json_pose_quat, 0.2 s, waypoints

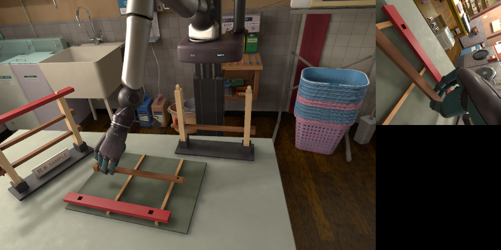R 644 -219 81, 0 -37 -93, 100 0 0, 11, tips 16 33 125, 21 59 126, 5 58 125, -10 40 66, -21 39 60. Base. Camera 1118 176 590, -81 -22 -55, -21 97 -8
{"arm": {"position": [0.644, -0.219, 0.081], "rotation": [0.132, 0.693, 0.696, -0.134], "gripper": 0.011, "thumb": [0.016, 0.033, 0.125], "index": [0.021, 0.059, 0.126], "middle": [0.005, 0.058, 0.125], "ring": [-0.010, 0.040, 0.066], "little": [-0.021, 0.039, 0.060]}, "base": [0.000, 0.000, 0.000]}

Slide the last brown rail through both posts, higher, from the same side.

{"arm": {"position": [0.622, -0.162, 0.111], "rotation": [0.086, 0.616, 0.777, -0.097], "gripper": 0.000, "thumb": [0.017, 0.050, 0.120], "index": [0.021, 0.049, 0.122], "middle": [0.005, 0.052, 0.122], "ring": [-0.010, 0.040, 0.067]}}
